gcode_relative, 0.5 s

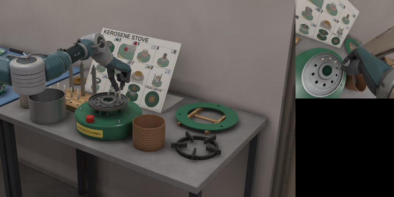R 515 -493 168, 4 -1 -100, 94 -33 4, 0, tips 15 39 124, 16 57 125, 6 44 67, -10 41 59, -22 40 54. Base. Camera -741 -1520 840, 75 53 -40, 58 -81 1

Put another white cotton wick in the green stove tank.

G91 G1 X0.4 Y-0.5 Z-9.3
M100 (thumb) 1.3 0.7 -0.5
